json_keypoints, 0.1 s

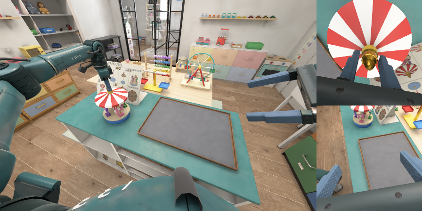R 364 -179 398, 35 73 -58, 94 -29 20, 110. L 581 402 233, 2 -1 -100, 74 68 1, 35. Base. Camera 112 16 558, 74 14 -66, 19 -98 0
{"right": {"points": [322.0, -266.2, 468.5, 303.5, -159.5, 385.5, 425.1, -197.5, 411.3]}, "left": {"points": [579.4, 402.8, 352.6, 601.8, 420.5, 232.9, 561.0, 383.1, 232.4]}, "base": [0.0, 0.0, 0.000]}

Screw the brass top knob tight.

{"right": {"points": [322.0, -266.2, 468.6, 303.5, -159.4, 385.6, 425.1, -197.4, 411.5]}, "left": {"points": [579.2, 403.1, 352.7, 601.6, 420.9, 232.9, 561.2, 382.9, 232.5]}}
